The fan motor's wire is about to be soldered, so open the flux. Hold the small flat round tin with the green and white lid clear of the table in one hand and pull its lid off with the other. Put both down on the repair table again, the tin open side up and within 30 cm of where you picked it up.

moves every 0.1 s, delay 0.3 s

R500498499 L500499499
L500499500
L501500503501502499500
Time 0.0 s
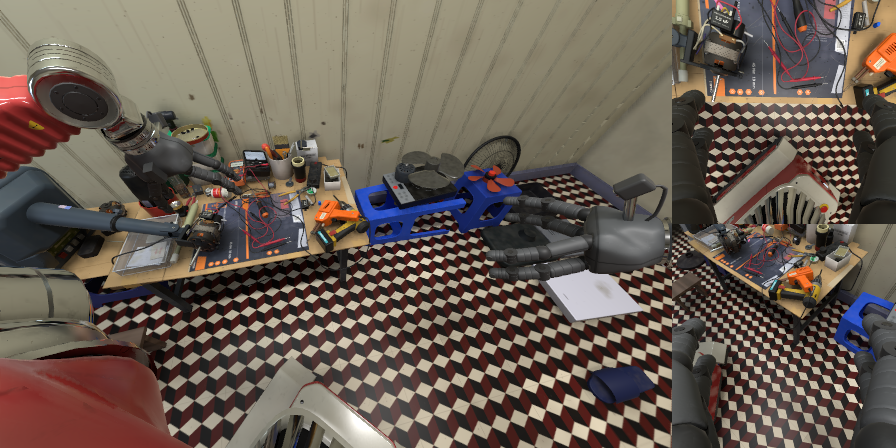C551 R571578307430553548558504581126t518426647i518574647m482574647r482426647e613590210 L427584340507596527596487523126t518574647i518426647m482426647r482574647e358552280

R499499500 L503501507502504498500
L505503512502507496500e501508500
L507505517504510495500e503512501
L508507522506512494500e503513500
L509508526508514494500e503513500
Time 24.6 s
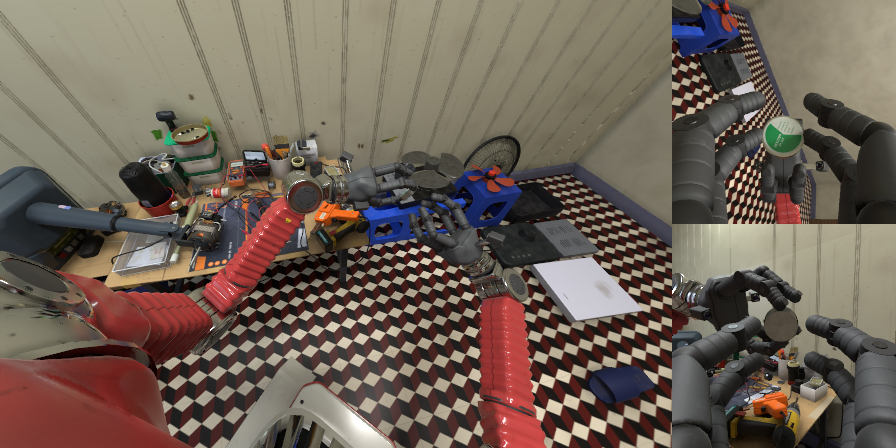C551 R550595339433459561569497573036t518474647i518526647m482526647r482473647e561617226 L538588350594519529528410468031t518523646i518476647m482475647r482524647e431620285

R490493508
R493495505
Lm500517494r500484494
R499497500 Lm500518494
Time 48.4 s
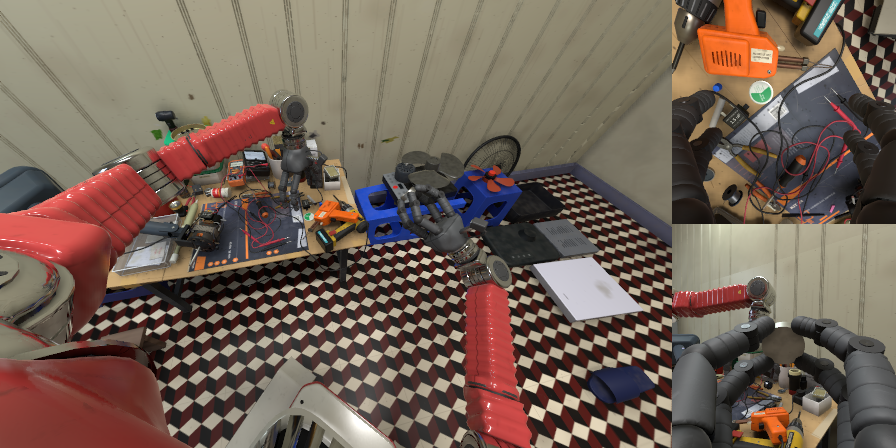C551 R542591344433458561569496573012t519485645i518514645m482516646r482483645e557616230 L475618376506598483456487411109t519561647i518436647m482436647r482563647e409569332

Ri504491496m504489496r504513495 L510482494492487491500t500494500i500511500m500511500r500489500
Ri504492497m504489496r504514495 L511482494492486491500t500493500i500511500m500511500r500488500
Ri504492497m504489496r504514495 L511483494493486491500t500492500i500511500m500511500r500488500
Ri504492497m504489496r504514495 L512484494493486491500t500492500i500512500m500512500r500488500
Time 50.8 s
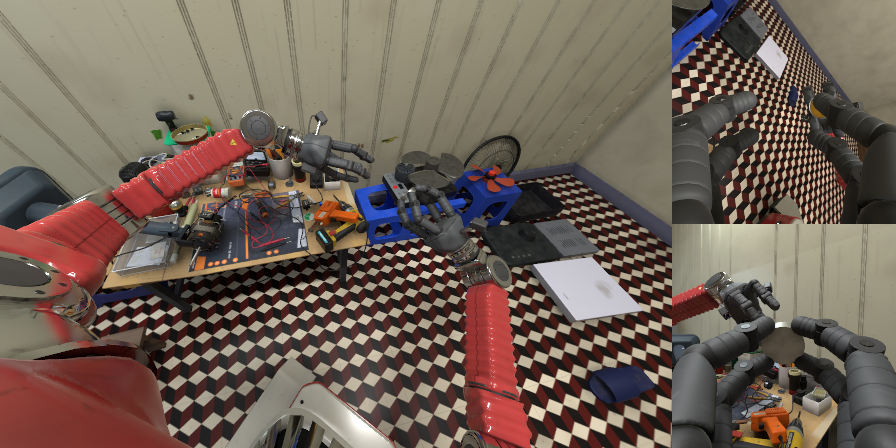C551 R542591344433458561568496573012t519485645i518514645m482516646r482483645e557615230 L515585360592539501532427439046t519531647i518469647m482469647r482530647e393580316

Ri504492497m504489496r504513495 L519497489493486491500
Ri504492497m504489496r504513495 L519500488492487491500
Ri504492497m504489496r504513495 L518503488493488491500
Ri504492497m504489496r504513495 L516504490496492494500
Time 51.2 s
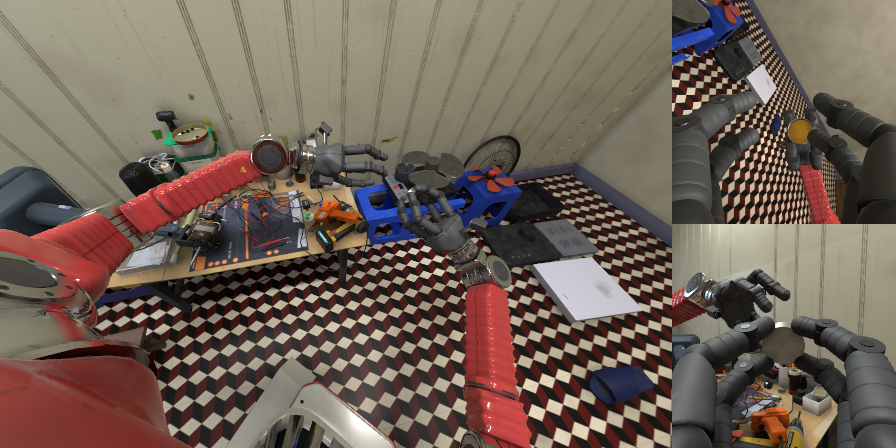C551 R542591344433458561568496573012t519485645i518514645m482516646r482483645e557615230 L523583357595527517532417454046t519531647i518469647m482469647r482530647e395585313

Ri504492497m504489496r504513495 L512504492498496498500
Ri504492497m504489496r504513495 L506502496
Ri504492497m504489496r504513495
Ri504492497m504489496r504513495
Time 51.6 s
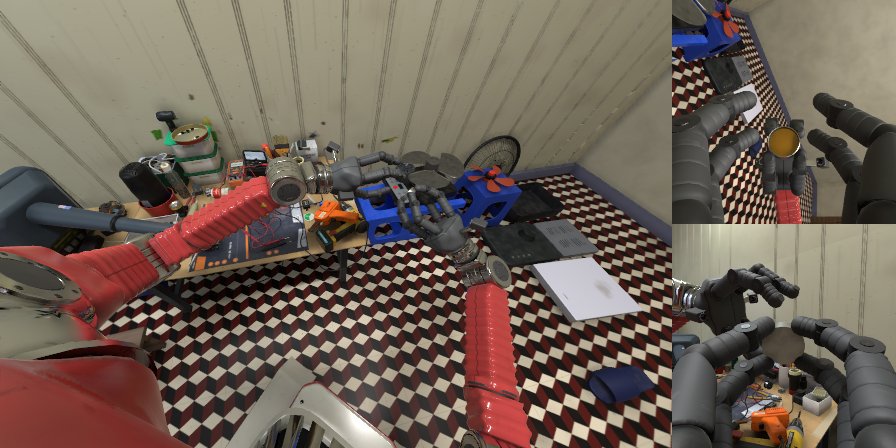C551 R542591344433458561568496573012t519485645i518514645m482516646r482483645e557616230 L531585353594518530528410467046t519531647i518469647m482469647r482530647e404601305

Ri504492497m504489496r504513495
Ri504492497m504489496r504513495 L501499498
Ri504492497m504489496r504513495 L505501496
Ri504492497m504489496r504513495 L509503494
Ri504492497m504489496r504513495 L510503493
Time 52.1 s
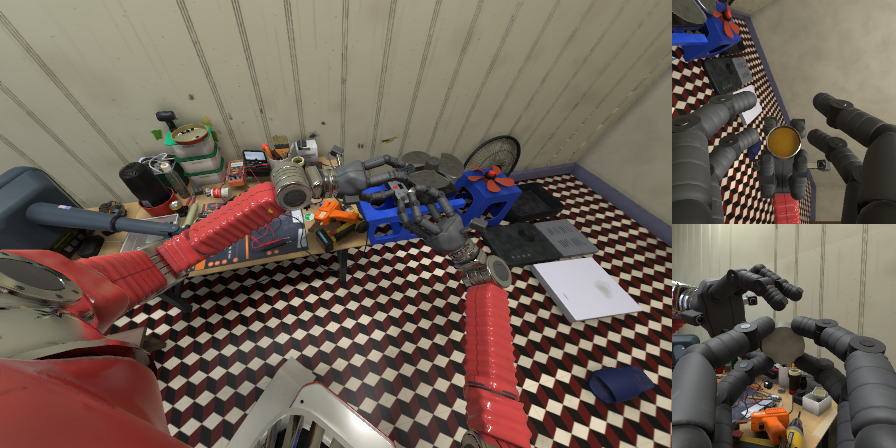C551 R542591344433458561569496573012t519485645i518514645m482516646r482483645e557616230 L532585352593518531528410468046t519531647i518469647m482469647r482530647e407603303

Ri504492497m504489496r504513495 L507503494
Ri504492497m504489496r504513495 L505502495
Ri504492497m504489496r504513495 L503501496
Ri504492497m504489496r504513495
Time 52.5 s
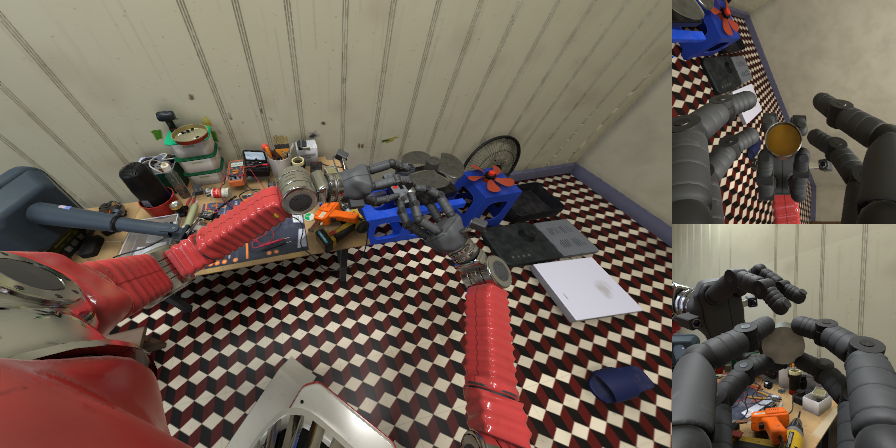C551 R542591344433458561569496573012t519485645i518514645m482516646r482483645e557616230 L536587350593518531528410468046t519531647i518469647m482469647r482530647e410606302

Ri504492497m504489496r504513495
Ri504492497m504489496r504513495 Lt500499500i500501500m500501500r500498500
Ri504492497m504489496r504513495 Lt500496500i500505500m500505500r500495500
Ri504492497m504489496r504513495 Lt500495500r500494500
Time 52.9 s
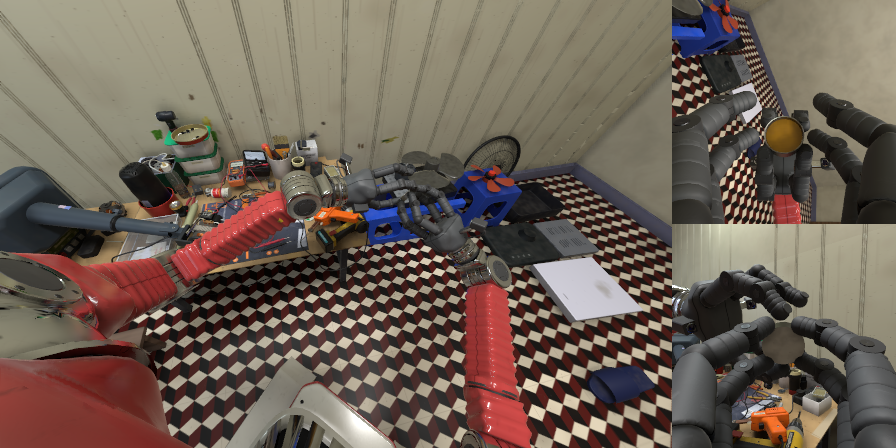C551 R542591344433458561569496573012t519485645i518514645m482516646r482483645e557616230 L537588349593518531528410468046t519531647i518469647m482469647r482530647e412607301

Ri504492497m504489496r504513495 Lt500495500i500505500m500505500r500494500
Ri504492497m504489496r504513495 Lt500495500i500505500m500505500r500495500
Ri504492497m504489496r504513495 L500499500t500498500i500501500m500501500r500498500
Ri504492497m504489496r504513495 Lt500498499i500505498m500506498r500493498
Ri504491497m504489496r504513495 Lt500495498i500509497m500511497r500488496
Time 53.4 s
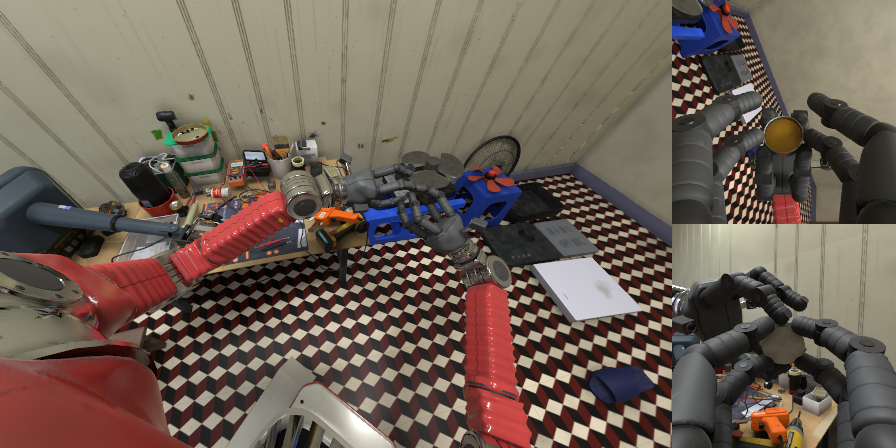C551 R542591344433458561569496573012t519485645i518514645m482516646r482483645e557616230 L537588349593518531528410468035t519526646i518474647m482474647r482526647e412607301

Ri504491497m504489496r504513495 Lt500493498i500512496m500514496r500485495
Ri504491497m504489496r504513495
Rt499505498i504491497m504489496r504513495
Ri504491497m504489496r504513495 Lt500504502i500491503m500502500r500498500
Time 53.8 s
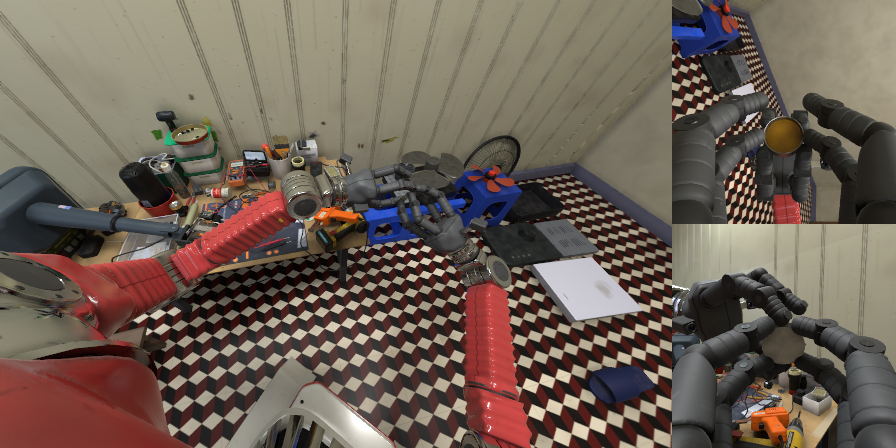C551 R542591344433458561569496573012t519485645i518514645m482517646r482483645e557616230 L537588349593518531528410468024t519521645i518481645m482476646r482525647e412607301

Ri504491497m504489496r504513495 Li500490504r500497500
Ri504491497m504488496r504513495 Lm500503500r500496500
Ri504491497m504488496r504513495 Lm500504500
Ri503492497m503490496r503511496 Lr500494499
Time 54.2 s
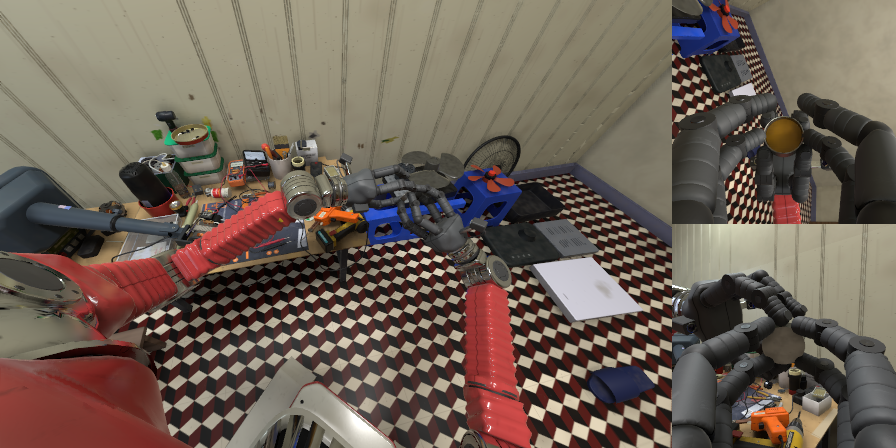C551 R542591344433458561569496573012t519485645i518514645m482517646r482483645e557616230 L537588349593518531528410468016t519518645i518486643m482476646r482525647e412607301

Rt500502500i502497499m502496499r502505499 Lm500505499r500493498
Rt500499500i500501500m500500499r500499500 Lr500492498
Rm500501500 Lm500506499r500492498
Rt500499500r500499500 Lr500491498
Rt500499500i500501500 Lm500507499
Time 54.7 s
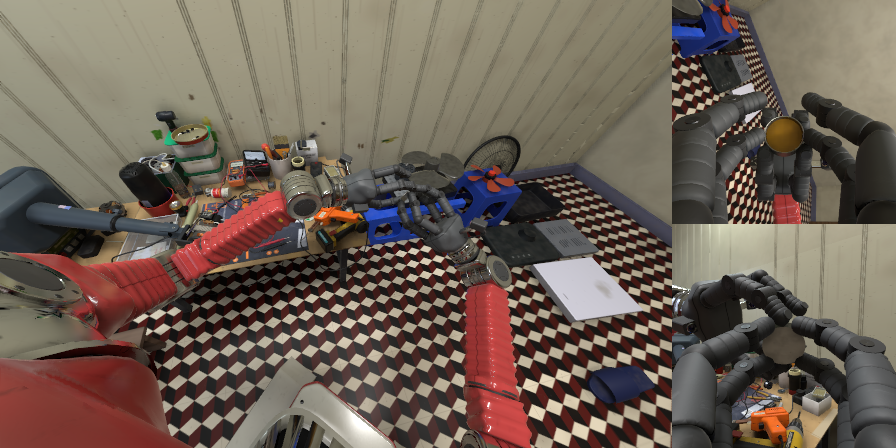C551 R542591344433458561569496573013t519485645i518514645m482517646r482483646e557616230 L537588349593518531528410468028t519522646i518478647m482476647r482526647e412607301

Rt500497500i500502500m500501500r500498500 Lm500507498r500490498
Rt500496500i500503500m500503500r500497500 Lm500508498
Ri500503500 Lr500490498
Lm500509497r500489497
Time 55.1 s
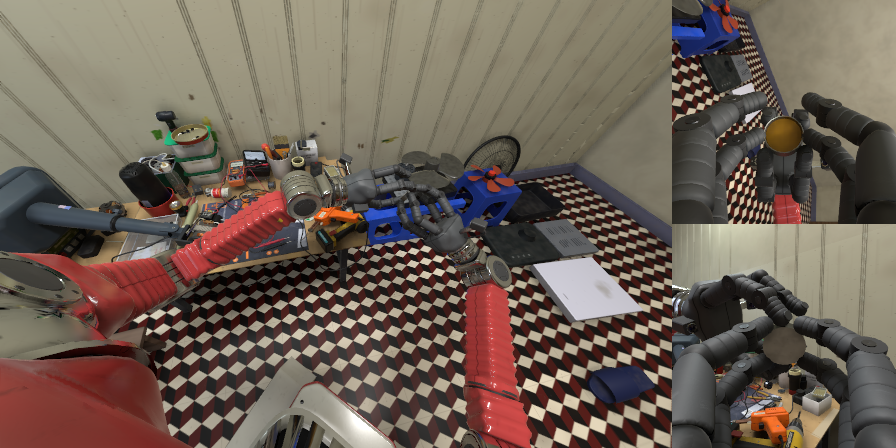C551 R542591344433458561569496573016t519484646i518516646m482519646r482481646e557616230 L537588349593518531528410468028t519522646i518478647m482475648r482525647e412607301

Ri500501500r500501500
Lm500510497r500489497
Rm500499500
Ri500499500 Lm500511497r500488497
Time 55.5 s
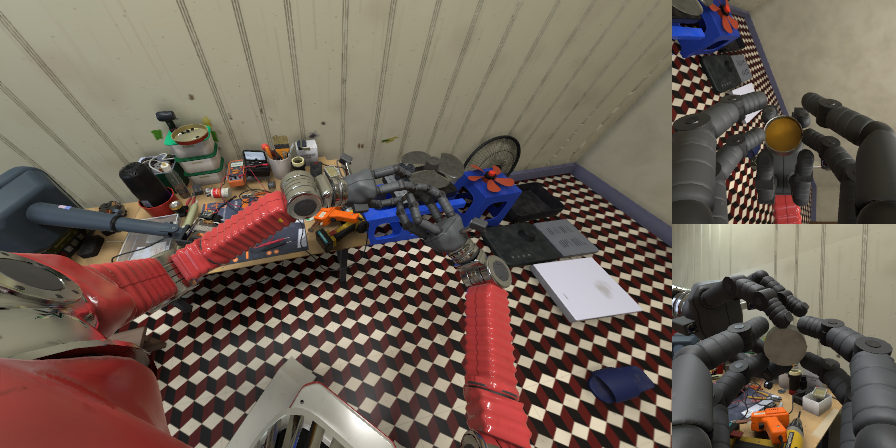C551 R542591344433458561568496573022t519480646i518519646m482522646r482478646e557616230 L537588349593518531528410468028t519522646i518478647m482475648r482524647e412607301

hold
Ri500500499 Lm500512496r500488496
R502500498t500496500i500505500m500503500r500496500 L498497501r500488496
R505501495t500495501i500506501m500504500 L495495504m500513496r500487496
R510504489t500495501i500506501r500496500 L491492508
R514505483r500497501 L487491511m500514496r500487496
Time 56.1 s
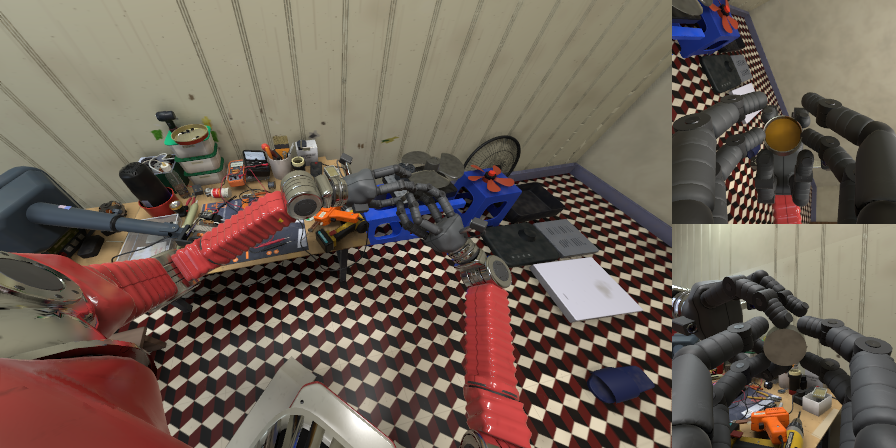C551 R542591344433458561569496573022t519480646i518519645m482522646r482479646e557616230 L537588349593518531528410468028t519522646i518478647m482475647r482524647e412607301

R515504479 L481496515503499503500e479482510
R514499475 L474504519507499508500m500515496e473476511
R511496473 L468509523509499512500r500486495e469471511
R510493474 L464511527510498514500e468468510
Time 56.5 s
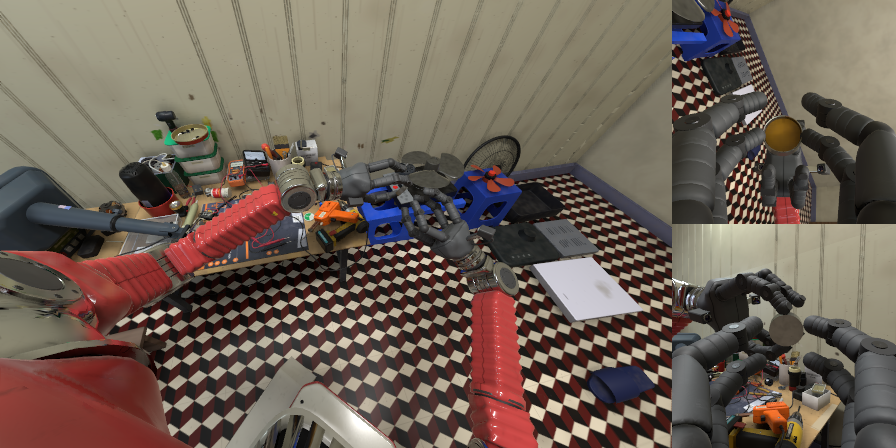C551 R545593341433458561569496573033t519475646i518524646m482525646r482475646e558617226 L535586351593518531528410468028t519522646i518478647m482475647r482523647e408604303

R508493477 L461511529511498514500m500516495
R505493482 L462511528511498514500r500486495
R503495489 L462511529511498515500m500517495
L462512528510498515500r500485495
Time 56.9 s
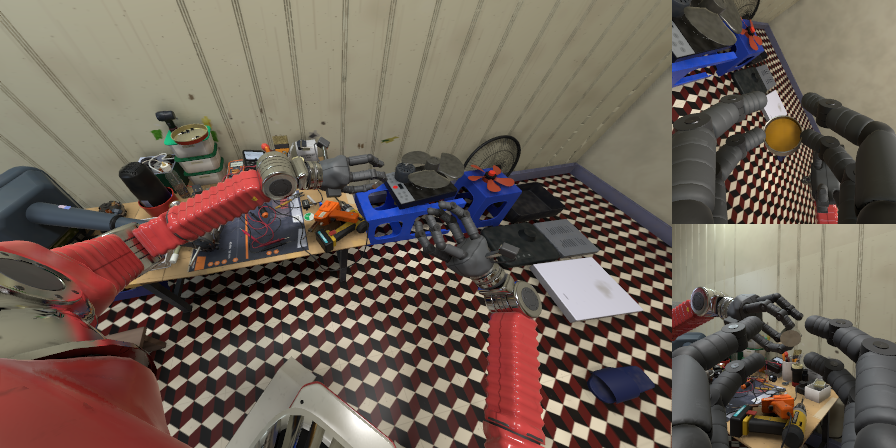C551 R551592329433458561569496573035t519475646i518526646m482526646r482474647e560620217 L521590362589529535543420458028t519522646i518478647m482475647r482523647e396592308

R500498499 L462512528510498514500m500518495
L463512528511498514500
L463513528511498514500m500518494r500484495
L462514529511498515500m500519494
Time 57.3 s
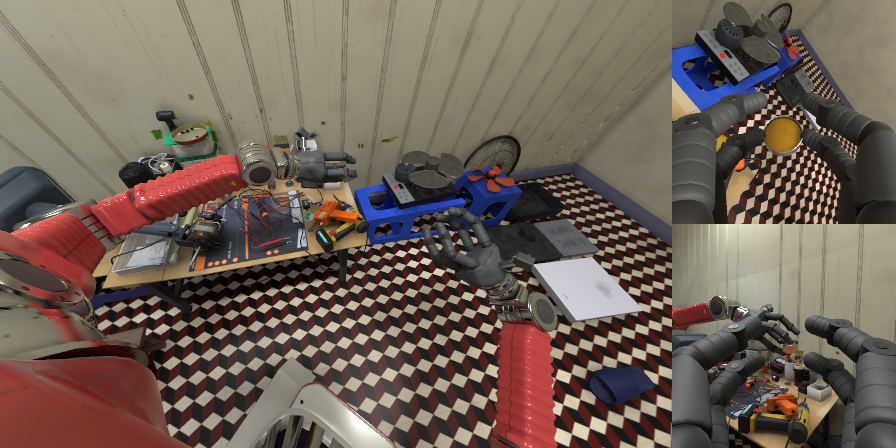C551 R553591324433458561569496573035t519475646i518526646m482526646r482474647e561621212 L504596375580541543559438448028t519522646i518478647m482476647r482523647e385578310

L464516527510498515500
L466520526510498514500
L469527525511498514500r500483495
L474532522511498514500m500520493
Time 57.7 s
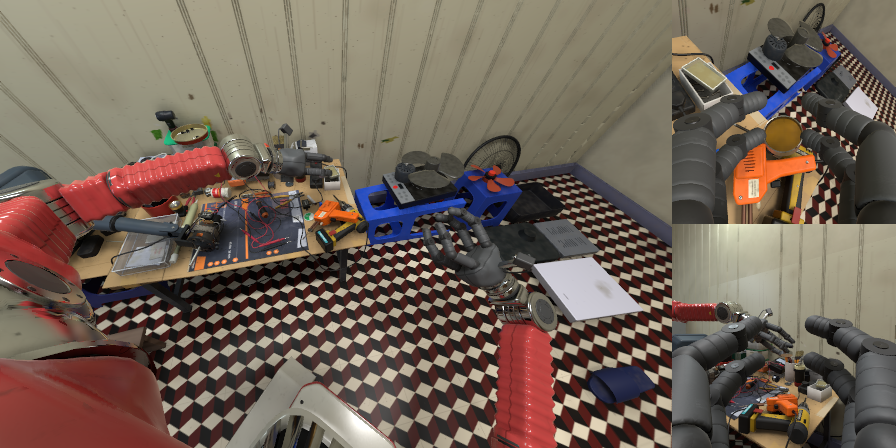C551 R553591324433458561568496573035t519475646i518526646m482526646r482474647e561621213 L487602387570549552571461442028t519522646i518478647m482476647r482523647e379568310

L481536517509498513500
L487539514508498512500r500482494
L493536512506499507500m500520493
L497531510r500481494
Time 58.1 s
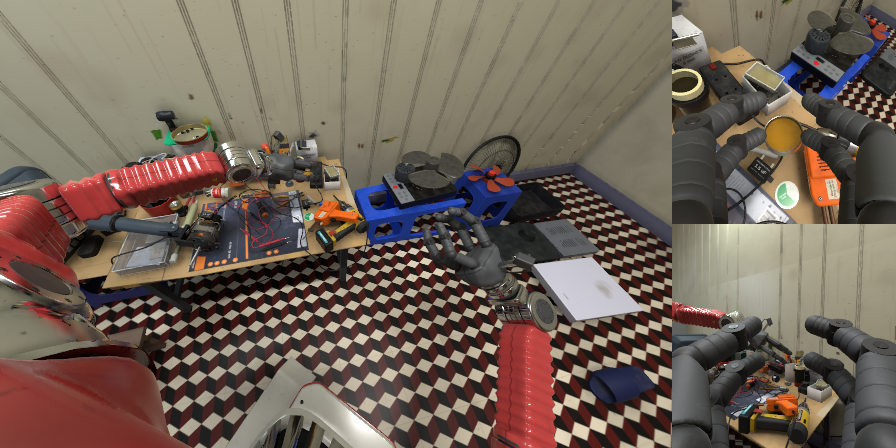C551 R553591324433458561568496573035t519475646i518526646m482526646r482474647e561621213 L474614398558553562578486439028t519522646i518478647m482476647r482524647e379569309

L499523509
L501518508r500480494
L501509505m500521493
L501503501r500480493
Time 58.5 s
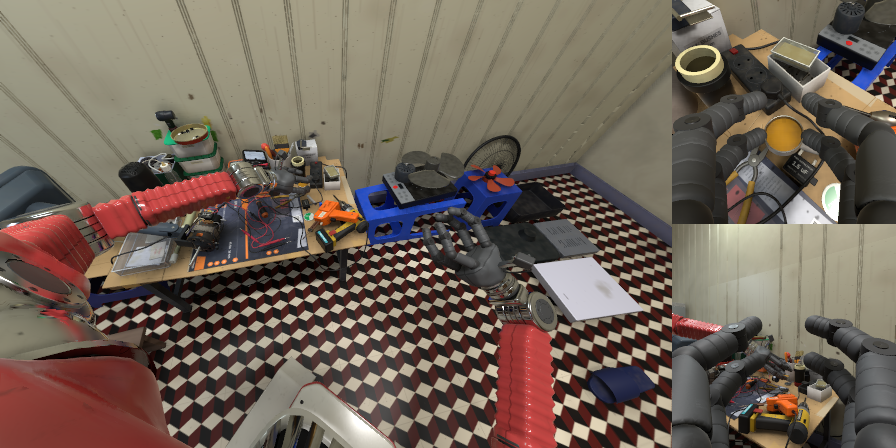C551 R556589327433458561569496572035t519475646i518526646m482526646r482474647e563620215 L473628407551554567579500439028t519522646i518478647m482477647r482524647e387577312

Lr500479493
L500498499
Lm500521492
L504500504r500478492
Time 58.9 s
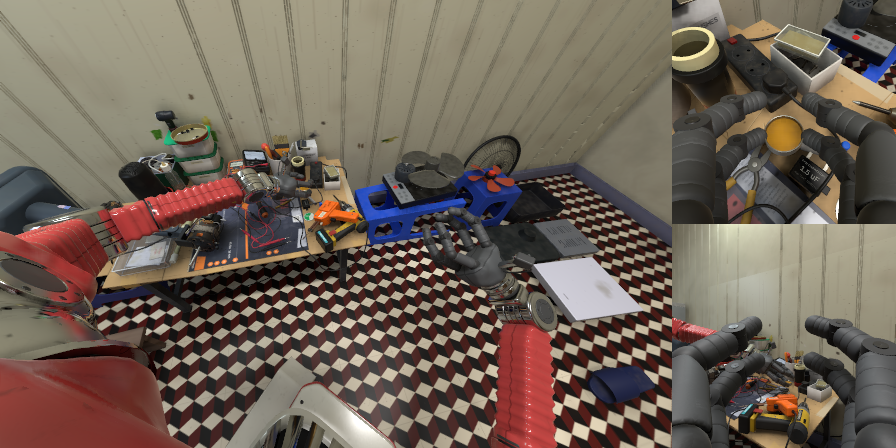C551 R553591324433458561568496573035t519475646i518526646m482526646r482474647e561621213 L471636406551554567580500440028t519522646i518478647m482477647r482524647e387582308

L510503509
L513506510
L512509509500500501500r500477492
L508510506m500522492
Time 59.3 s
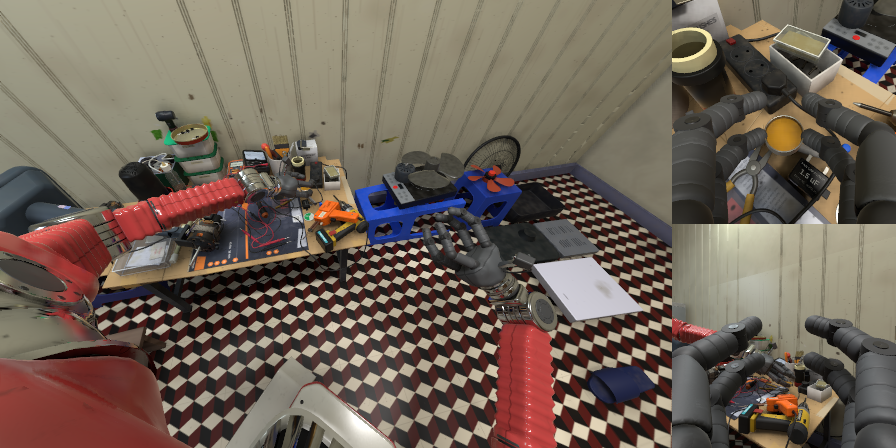C550 R553591324433458561568496573035t519475646i518526646m482526646r482474647e561621213 L472636408551554567580500440028t519522646i518478647m482477647r482524647e388583309

L506510505r500477491
L503509502r500476491
L502507502
L500505501r500476491
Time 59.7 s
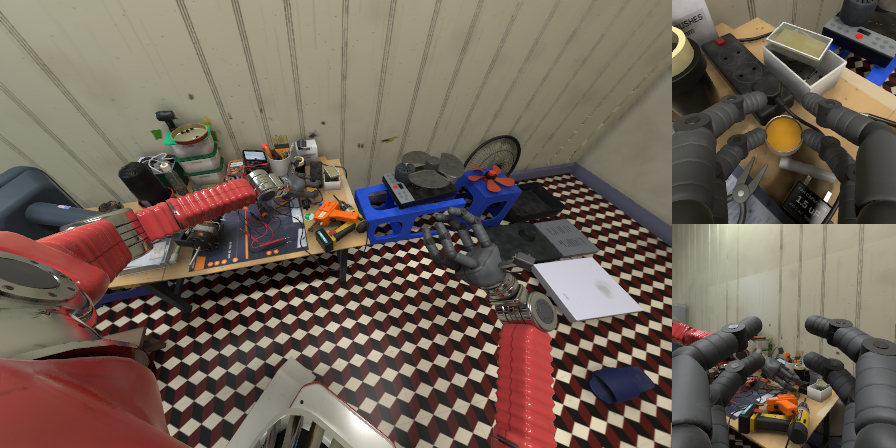C551 R553591324433458561569496573035t519475646i518526646m482526646r482474647e561621213 L476641411550555567580500440028t519522646i518478647m482477647r482524647e394587311

L500503500
Lr500475490
hold
Lm500523491
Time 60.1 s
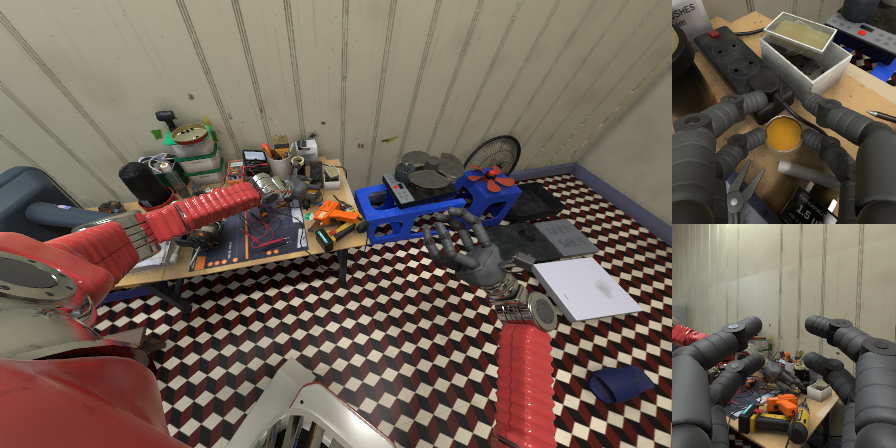C551 R553591324433458561568496573035t519475646i518526646m482526646r482474647e561621213 L477644412550554567580500440028t519522646i518478646m482477647r482524647e397589312

Lr500475490
Lr500474490
hold
L500499499t500502500i500499500m500522491r500475490
Lt500505500i500495500m500518492r500479491
Lt500508500i500492500m500515493r500483492
Lm500514494r500484493
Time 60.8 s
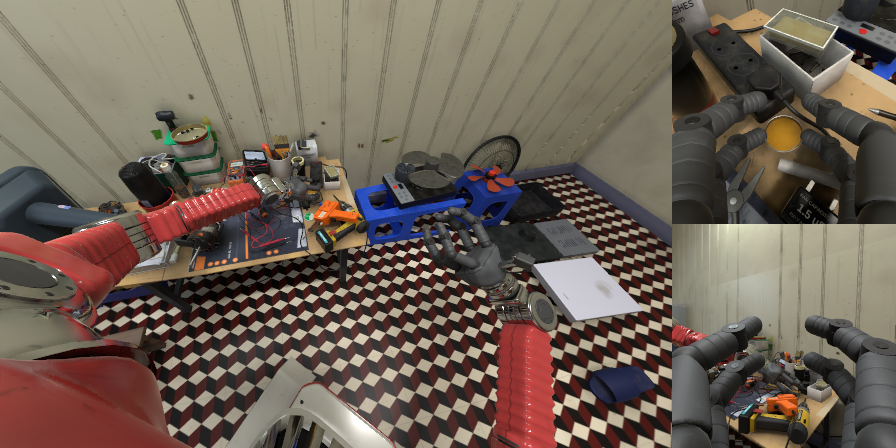C551 R553591324433458561568496573035t519475646i518526646m482526646r482474647e561621213 L477645412550555567580500440028t519522646i518478647m482477647r482524647e397589312

Lm500514494r500486494
Lm500513495r500488495
Lm500512495r500489495
Lm500511496r500490496
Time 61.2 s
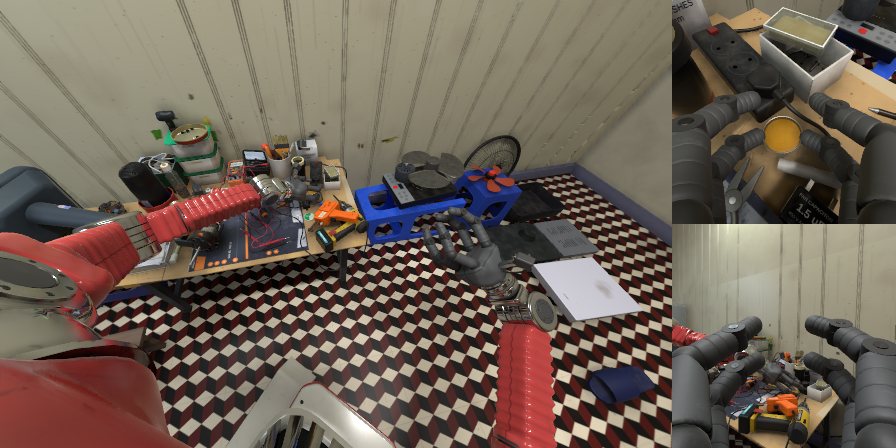C551 R553591324433458561568496573035t519475646i518526646m482526646r482474647e561621213 L477645412550555567580500440039t519528647i518473647m482475646r482523645e397589312

Lm500510497r500491497
Lm500509498r500492498
Lm500508498r500493498
Lm500506499r500495499
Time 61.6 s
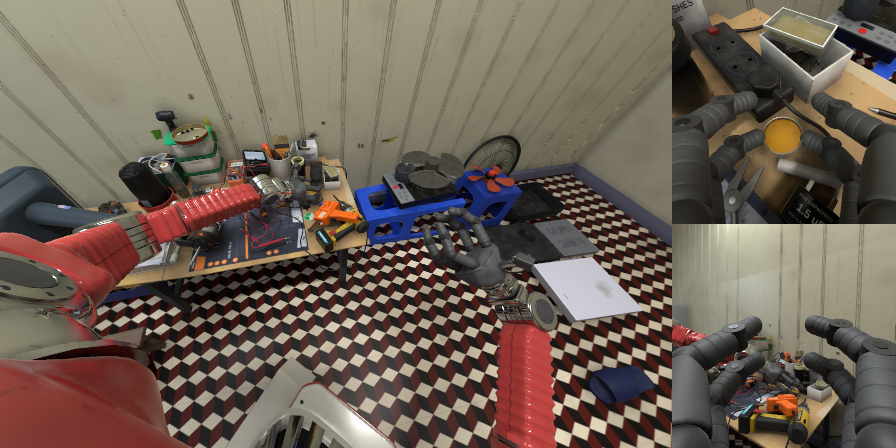C551 R553591324433458561568496573035t519475646i518526646m482526646r482474647e561621213 L477645412550555567580500440044t519530646i518470647m482475645r482523644e397589312

Lt500504500i500496500m500502500r500499500
Lm500500501r500501500
Lm500498500r500503500
Lm500497500r500504501
Lm500496500r500505501
Lm500494501r500506501
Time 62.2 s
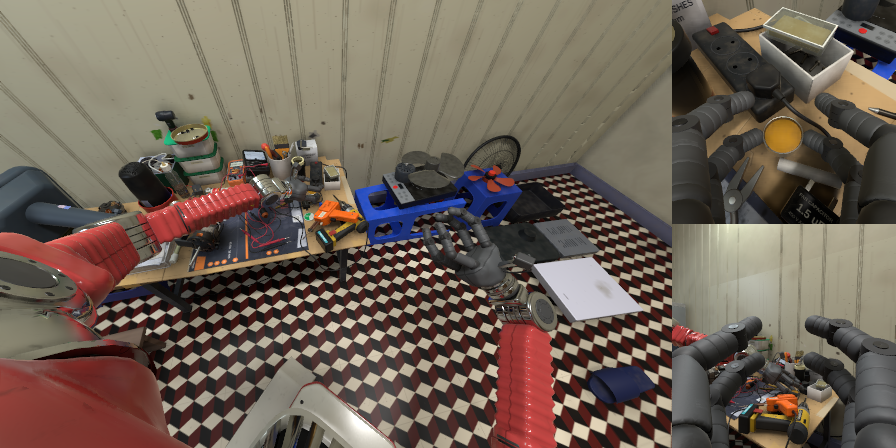C551 R553591324433458561568496573035t519475646i518526646m482526646r482474647e561621213 L477645412550555567580500440050t519533646i518467647m482474646r482525645e397589312

Lm500494501r500505501
Lr500504501
hold
hold
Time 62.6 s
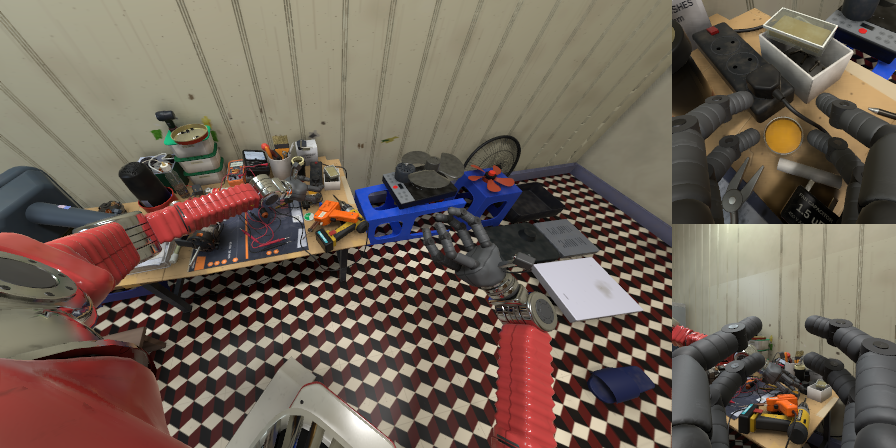C551 R553591324433458561568496573035t519475646i518526646m482526646r482474647e561621213 L477645412550555567580500440051t519534646i518466647m482469646r482531646e397589312

L499494499
L497490498e494493501
L494485495
L492481491
L489475486497500502500
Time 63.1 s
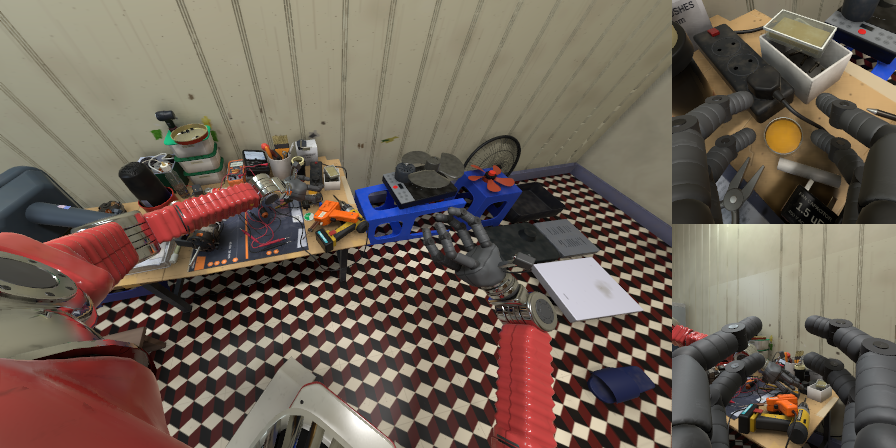C551 R553591324433458561568496573035t519475646i518526646m482526646r482474647e561621213 L477644412550555567580500440051t519534646i518466647m482466646r482534647e397589312

L487468482495500503500
L485463480494500504500
L484463479493500505500
L486464480493500505500
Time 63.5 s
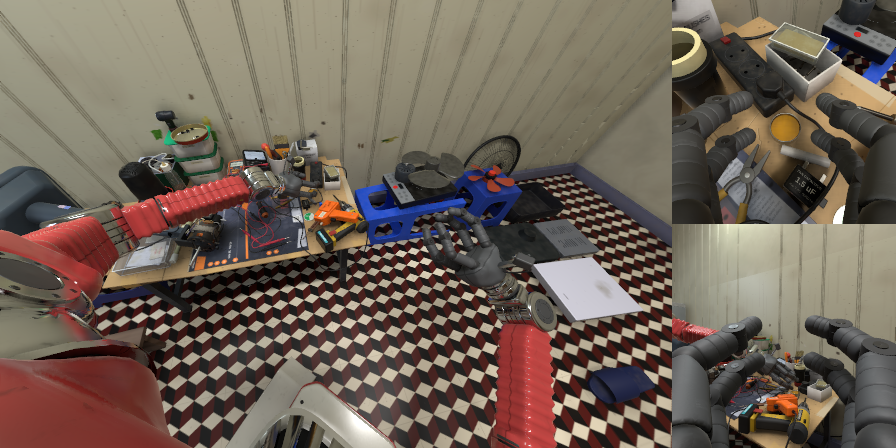C551 R553591324433457561568496573035t519475646i518526646m482526646r482474647e561621213 L473635407549557566580500440051t519534646i518466647m482466646r482534647e390583311

L487468481493500505500
L489473485495501504500
L491479489496501503500
L495488493
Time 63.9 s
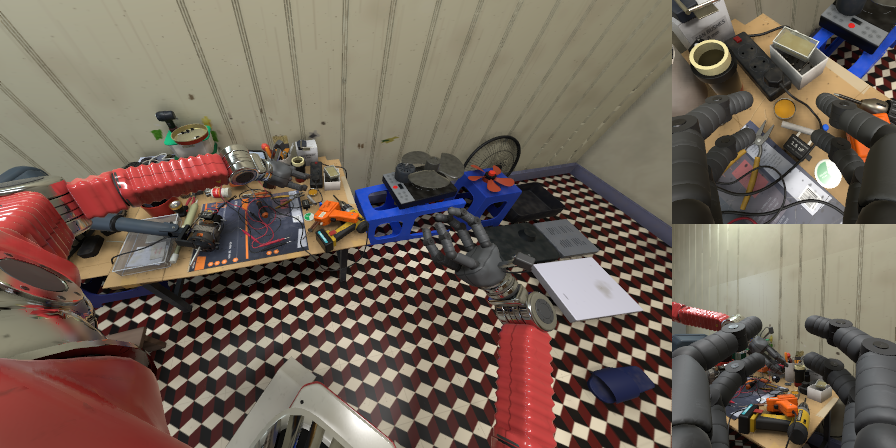C551 R553591324433457561568496573035t519475646i518526646m482526646r482474647e561621213 L467621398545566560580500440051t519534646i518466647m482466646r482534647e380567311

hold
hold
hold
hold
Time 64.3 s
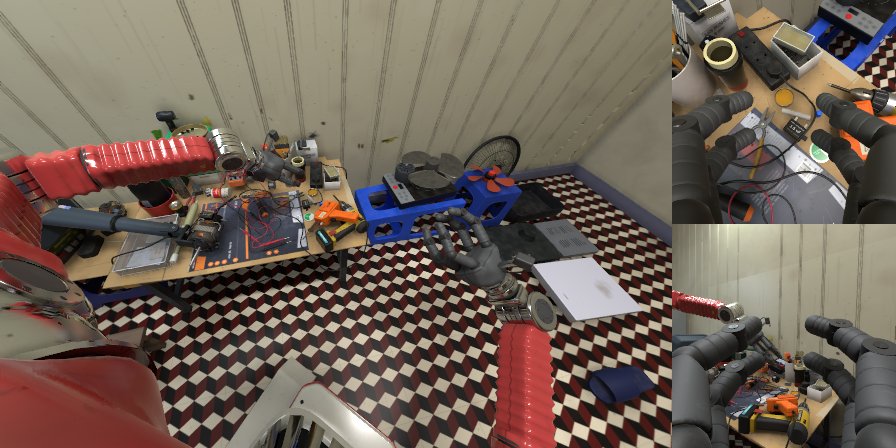C550 R553591324433457561568496573035t519475646i518526646m482526646r482474647e561621213 L464614394542571557580500440051t519534646i518466647m482466646r482534647e375555311

hold
hold
hold
hold
